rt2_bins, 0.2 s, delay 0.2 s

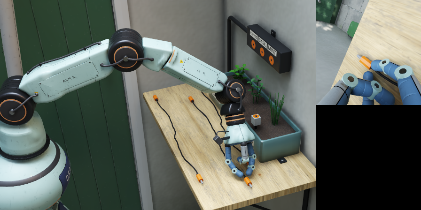R 651 -154 31, 8 -57 -82, -13 81 -57, 21, tips 0 28 102, 12 7 147, -12 7 147. Camera 402 -1213 985, 0 84 -54, 99 -6 -8

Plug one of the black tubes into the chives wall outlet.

0 128 128 128 128 128 128 218 128 127 126 128 128 128 128 128 128
